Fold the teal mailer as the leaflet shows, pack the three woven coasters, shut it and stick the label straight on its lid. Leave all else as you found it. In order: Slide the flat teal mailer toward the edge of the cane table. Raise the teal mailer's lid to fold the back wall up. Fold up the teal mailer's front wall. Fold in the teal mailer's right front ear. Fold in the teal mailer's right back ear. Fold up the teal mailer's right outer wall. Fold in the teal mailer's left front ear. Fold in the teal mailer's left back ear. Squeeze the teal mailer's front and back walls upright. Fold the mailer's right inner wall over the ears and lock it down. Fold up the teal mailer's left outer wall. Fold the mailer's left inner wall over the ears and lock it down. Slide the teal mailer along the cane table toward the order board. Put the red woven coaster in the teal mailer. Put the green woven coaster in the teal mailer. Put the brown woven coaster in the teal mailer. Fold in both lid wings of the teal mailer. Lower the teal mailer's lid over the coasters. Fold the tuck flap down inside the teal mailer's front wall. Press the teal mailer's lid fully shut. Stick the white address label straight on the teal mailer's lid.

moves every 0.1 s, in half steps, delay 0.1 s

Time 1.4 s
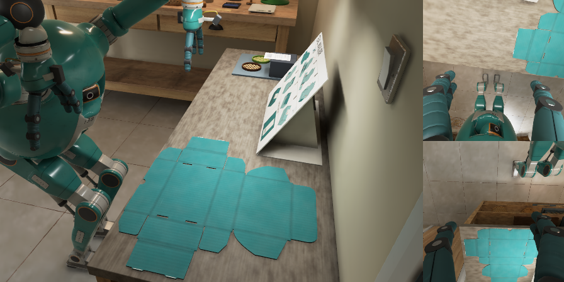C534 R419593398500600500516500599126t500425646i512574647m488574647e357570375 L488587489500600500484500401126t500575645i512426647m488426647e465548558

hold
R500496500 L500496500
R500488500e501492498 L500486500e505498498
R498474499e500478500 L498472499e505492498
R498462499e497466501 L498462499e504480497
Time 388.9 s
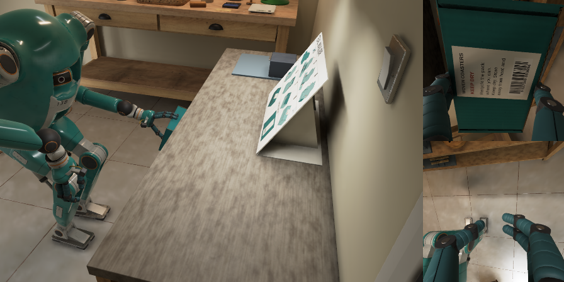C534 R393689448510598516478518404030t500476645i512523647m488524647e339586403 L456709583593536487465593505126t500576645i512428647m488428647e331671611

R500458500e493466501 L500458500e500462500
R500458500e493464501 L502458501e498462499
R500456500e493464501 L502456501e498462499
R503458499e493466501 L500458500e499460497
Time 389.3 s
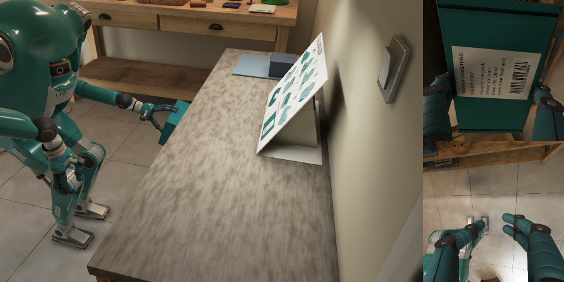C534 R393678448510598516478518404030t500476645i512523647m488524647e337577403 L457698583593536487465593505126t500576645i512428647m488428647e331661611

R501456498e493466501 L500456500501500498500e498458499
R500456500498500499500e490466502 L501454498e499458497
R500454500e490466502 L500454500e499458497
R500456500e490466502 L500454500e499458497
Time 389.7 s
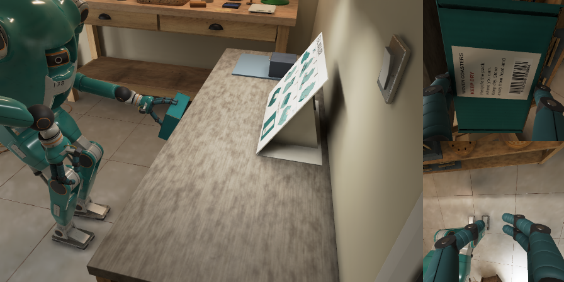C534 R394669448511598515478517404030t500476645i512523647m488524647e335569403 L457688583593535487465594505126t500576645i512428647m488428647e331652610

R500456500e489468503 L502456501e499458497
R500458500e487470502 L500458500e500458496
R500458500e485472503 L500458500498500499500e498458495
R500458500e485474503 L501458498e500458496
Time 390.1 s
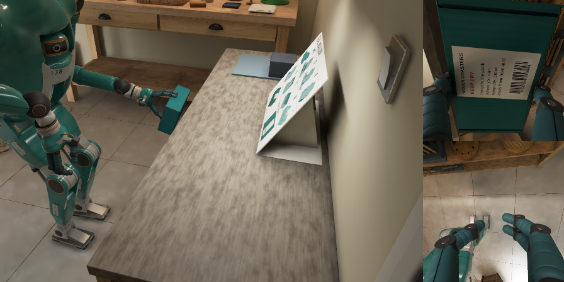C534 R394660447511598515478517404030t500476645i512523647m488524647e334564403 L457680583593535487465594505126t500576645i512428647m488428647e331645610

R500460500e484478505 L500460500e499458497
R498466499e483482507 L497464501e498460495
R497474501502500501500e485488508 L496474500e497462494
R497480501e486492509 L496482500501500503500e498470495
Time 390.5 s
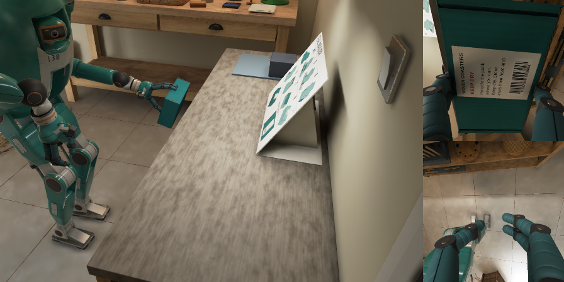C534 R394651447511598515479517404030t500476645i512523647m488524647e330559405 L457671583593534487466594504126t500576645i512428647m488428647e331635608

R497486501e490498506 L497488501e499482497
R496496503e494504503 L495498502501500503500e496492500
R497498501499500502500e497504501 L495500502
L500498500500500500500
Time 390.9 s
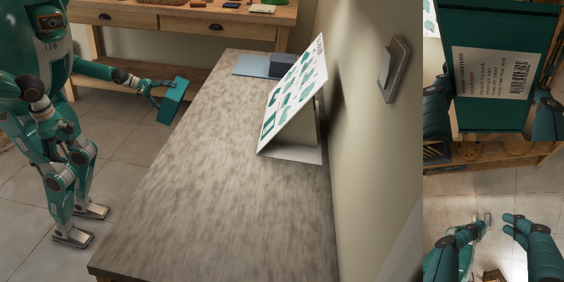C534 R393650448510598516478518404030t500476645i512523647m488524647e328559406 L456670583592536487464593505126t500576645i512428647m488428647e330632608

R500498500
L503494499
hold
R505488498 L503488499500500500500
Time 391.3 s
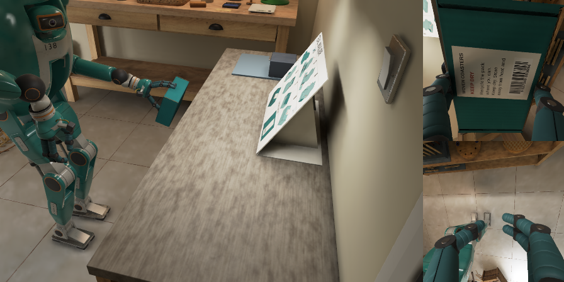C534 R392650448509598516478517404030t500476645i512523647m488524647e328560406 L456670583592537487464593505126t500576645i512428647m488428647e330632608

R514454496499500502500 L502458501502500505500
R523420494496500503500 L503428499502500510500
R530406495495500502500 L503414499502502513500
R530408498494500503500 L503414499502502513500i500521505
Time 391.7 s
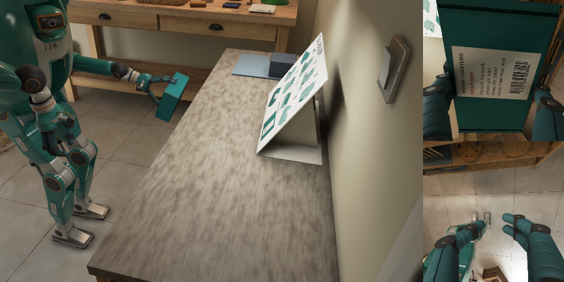C534 R396639447508599514478515404030t500476645i512523647m488524647e330554406 L456660583590542488459591506126t500576645i512428647m488428647e332632614

R537412504495500504500 L502412496502502513500
R545418513495500504500 L502414492502500513500
R555426525494500503500 L503418486501500514500
R563436534 L502420476501502514500
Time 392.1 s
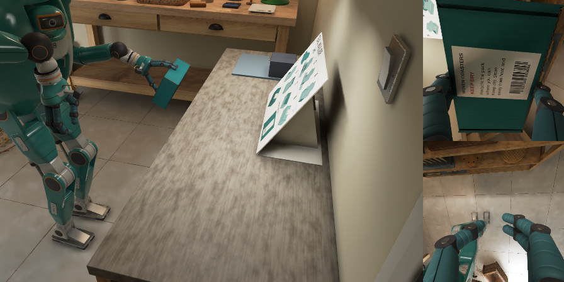C534 R403623448506599510477511403030t500476645i512523647m488524647e335551406 L456645582586550487451587508126t500576645i512428647m488428647e337632617

R569448541496500503500 L501426464502502513500
R572458548495500504500 L500432453502500513500
R572464552494500503500 L501440444502500513500
R574468553495500502500 L500446436502502513500e577496441
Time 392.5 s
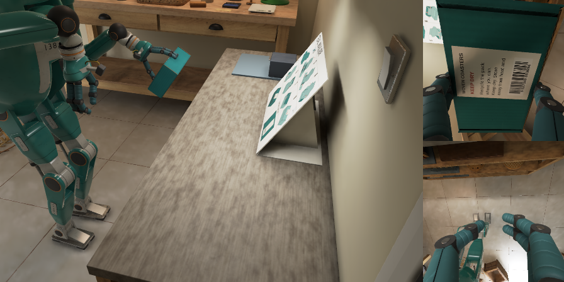C534 R418611456503600507477507403030t500476645i512523647m488524647e353555411 L455629575580559487442581510126t500576645i512428647m488428647e351634611

R574468553495500502500 L500454432501502514500e576492439
R574470553494500503500 L501456430501500514500
R574468553 L501456430502500513500
R567472549496500503500 L499456429502502513500
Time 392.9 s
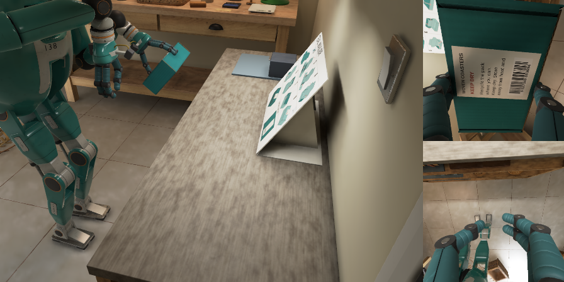C534 R436604469501600502477502403030t500476645i512523647m488524647e377555425 L455618559572568488433573512126t500576645i512428647m488428647e370631593

R539484530 L499458429502502513500
R512494511 L499458429502502513500
L500458432502500513500
L499464443502500513500
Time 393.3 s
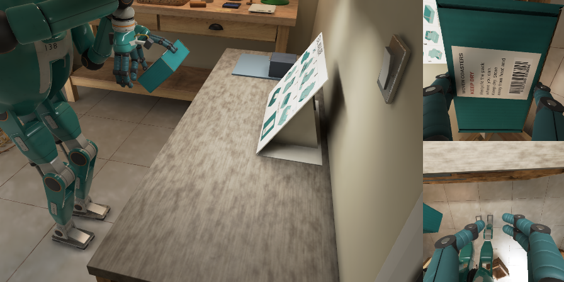C534 R443601474499600500477500403030t500476645i512523647m488524647e383554431 L455610546566574488427567514126t500576645i512428647m488428647e379626582

L499476463
R500500500 L500488482
L500494496500502500500
hold
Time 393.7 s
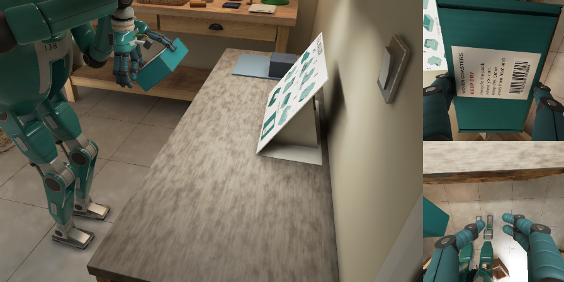C534 R443601474500600500477500403030t500476645i512523647m488524647e383554430 L455605537562578489423563515126t500576645i512428647m488428647e384620573

hold
hold
L500500500 B503501500
B512505500
B524510500
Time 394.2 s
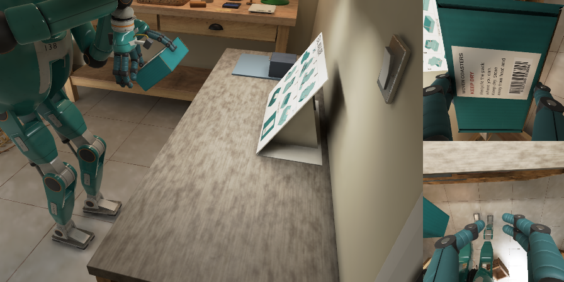C534 R443600474500600500477500403030t500476645i512523647m488524647e385554431 L455605537562578489424563516126t500576645i512428647m488428647e387620573

B536514500
B546518500
B553521500
B557522500
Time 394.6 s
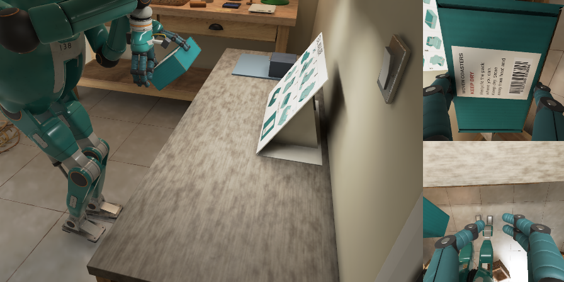C534 R458601476500600500477500403030t500476645i512523647m488524647e398554432 L470605539562578489424563516126t500576645i512428647m488428647e400620575

B560523500
B559523500
B556522500
B550520500
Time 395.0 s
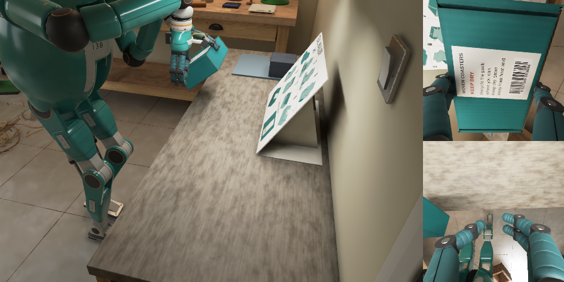C534 R485601480500600500477500403030t500476645i512523647m488524647e425554436 L497605542562578489424563516126t500576645i512428647m488428647e427620579

B542517499
B532513499
B521508500
B509503501
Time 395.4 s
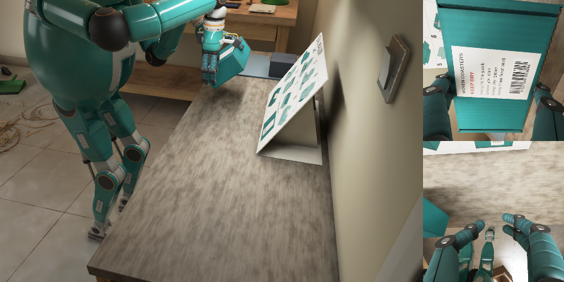C534 R505601482500600500477500403030t500476645i512523647m488524647e445554439 L517605545561578489423562516126t500576645i512428647m488428647e447620581

Lt500462507i500520505
hold
hold
hold
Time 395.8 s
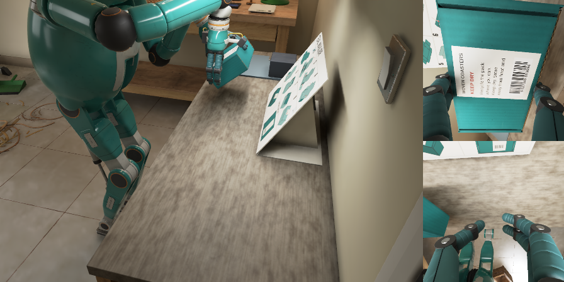C534 R507600482500600500477500403030t500476645i512523647m488524647e447554439 L519605545562578489424563516126t500575645i512428647m488428647e449620581

hold
hold
hold
L500520504498500495500
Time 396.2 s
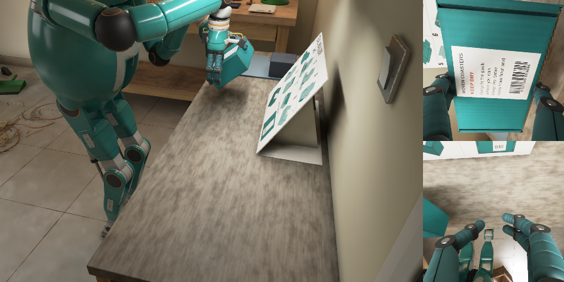C534 R507601482500600500477500403030t500476645i512523647m488524647e447554439 L519605545562578489424563516126t500575645i512428647m488428647e449620581

L502540508497500489500
L502548510498500487500
L500540509498500487500
L501526507498500492500
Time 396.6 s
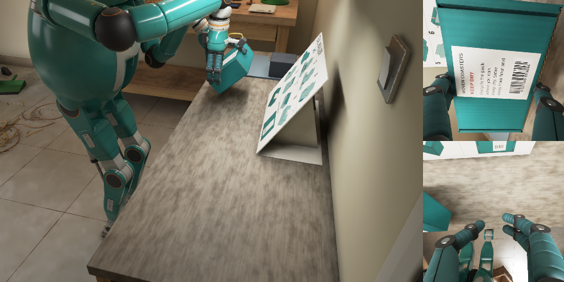C534 R507601483500600500477500403030t500476645i512523647m488524647e447554439 L520612547566574488427567515126t500575645i512428647m488428647e443625587

L501512503
L500504500
L500502500500500500500
hold
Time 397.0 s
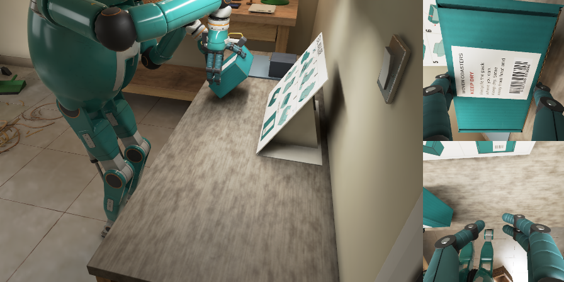C534 R507601482500600500477500403030t500476645i512523647m488524647e447554439 L520616547569571487430570514126t500575645i512428647m488428647e439627590

hold
Le505500507
Le531498535
Le557494562
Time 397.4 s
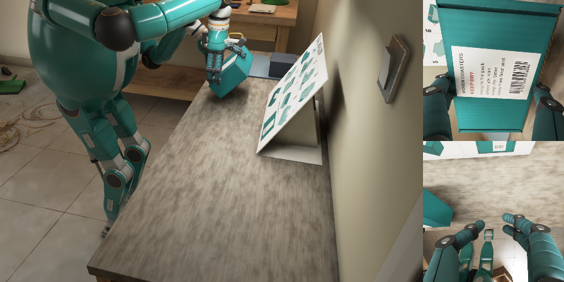C534 R507601482500600500477500403030t500476645i512523647m488524647e447554439 L520615547569571487430570514126t500575645i512428647m488428647e440627591

Le571486574
Le576476575
Le575466572
Le573458566
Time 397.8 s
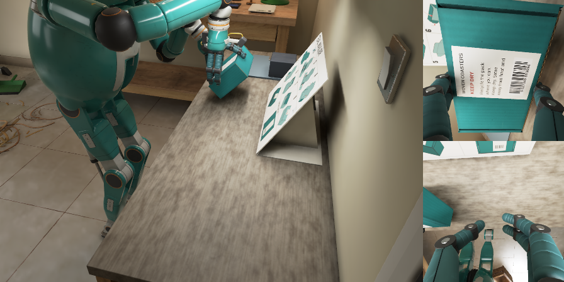C534 R507601483500600500477500403030t500476645i512523647m488524647e447554439 L520616547569571487430570514126t500575645i512428647m488428647e454624605

Le570452560
L500500500500500500500e568446555
Le567436549
Le562430545
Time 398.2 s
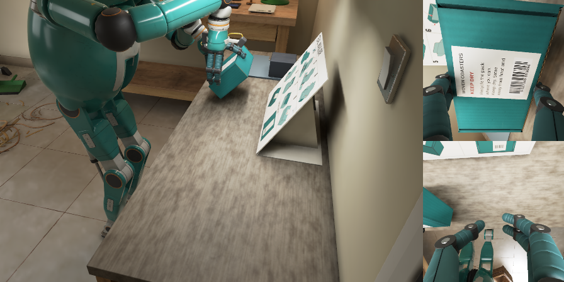C534 R507601483500600500477500403030t500476645i512523647m488524647e447554439 L520616547569571487430570514126t500575645i512428647m488428647e469614618

Le561426539
Le557422533
Le552418526
Le549412519
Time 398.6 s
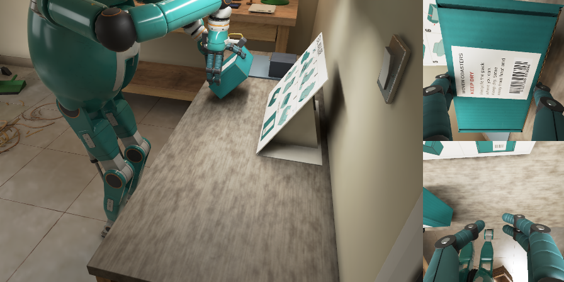C534 R507601483500600500477500403030t500476645i512523647m488524647e447554439 L520616547569571487430570514126t500575645i512428647m488428647e482598626

L500498500e544412512
Le539410507
R500500500 Le531416501
L502498501e518448500
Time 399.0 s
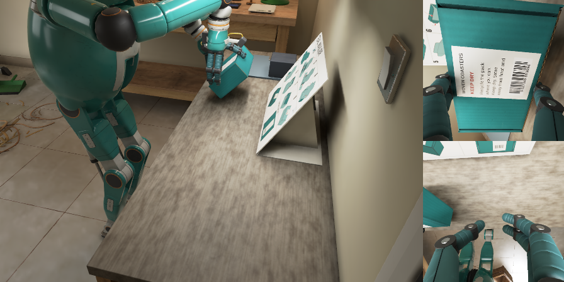C534 R507601482500600500477500403030t500476645i512523647m488524647e447554439 L520615547569571487430570514126t500575645i512428647m488428647e493575629

L500500500500500500500e506482501
L500500500
hold
hold
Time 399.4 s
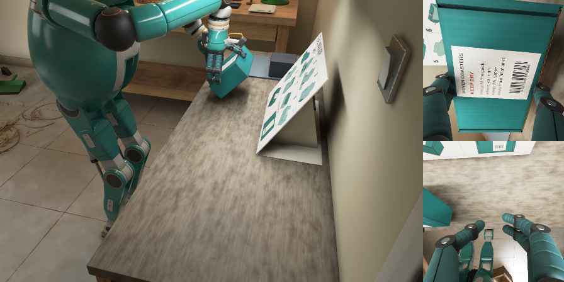C534 R507601483500600500477500403030t500476645i512523647m488524647e447554439 L520615548569571487430570514126t500575645i512428647m488428647e494573629

L500504500502500513500
L503508499506500523500
L504510500505500528500
L503510499505500528500
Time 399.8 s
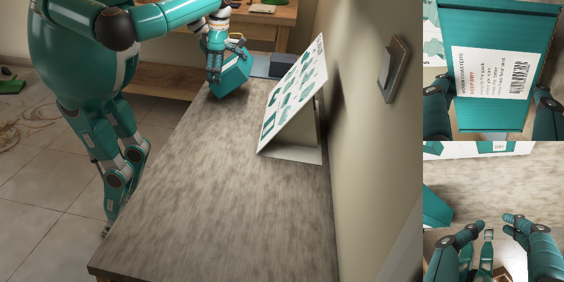C534 R507601483500600500477500403030t500476645i512523647m488524647e447554439 L520617547559580490421559516126t500575645i512428647m488428647e494572628

L503510499505500528500
L503510499506500526500
L503510499508500527500
L503510499507500529500
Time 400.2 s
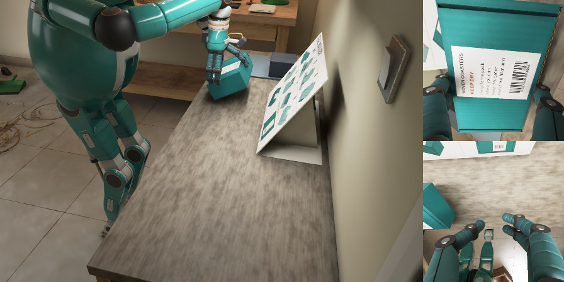C534 R507601483500600500477500403030t500476645i512523647m488524647e447554439 L520620548543590493412544518126t500575645i512428647m488428647e495571627

L503510499505500528500e506490485
L502510501505500528500
L502510501505500528500
L503510499505500528500
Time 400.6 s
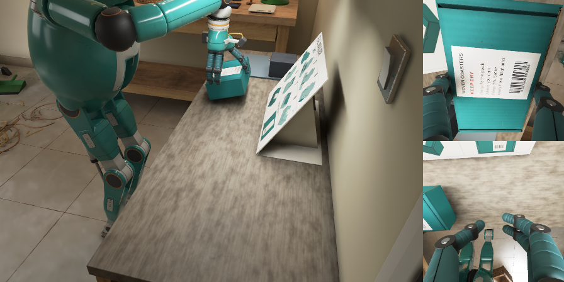C534 R507601483500600500477500403030t500476645i512523647m488524647e447554439 L520622548523597498405523519126t500575645i512428647m488428647e496569624

L503512499505500528500
L503512499506500526500
L503516499505500521500
L500520500504500514500
